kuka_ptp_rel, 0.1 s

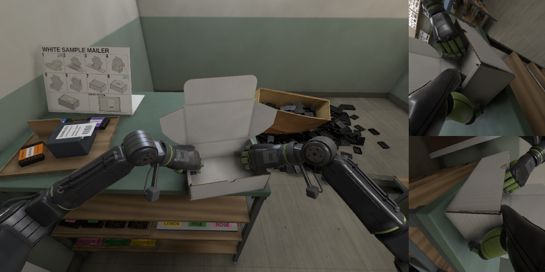R joints 31 42 -29 107 74 -63 -77, 507 -155 871, 61 9 -79, -14 99 0, 13, tips 15 32 125, 21 60 125, 4 60 125, -13 61 122, -28 63 109. L joints 47 35 -52 115 54 -70 -24, 462 64 877, 37 8 -93, -19 98 1, 8, tips 16 -35 123, 22 -58 123, 5 -58 122, -12 -59 120, -27 -60 109. Torso joints 383. Base. Head 1 42. Camera 101 4 1359, 74 1 -67, 2 -100 0

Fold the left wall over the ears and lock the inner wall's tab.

R: GRIP(0.0)
L: PTP_REL {A1 -1.20, A2 0.37, A3 -0.60, A4 1.67, A5 -4.87, A6 1.57, A7 0.33}
L: GRIP(10.8)
L: SET_thumb({thumb_x 1.4, thumb_y -4.0, thumb_z 1.4})
L: SET_index({index_x -0.8, index_y 0.5, index_z 2.0})
L: SET_middle({middle_x -1.0, middle_y 0.5, middle_z 2.6})
L: SET_ring({ring_x 0.0, ring_y 5.9, ring_z 1.0})
L: SET_little({little_x 0.0, little_y 5.7, little_z 0.0})
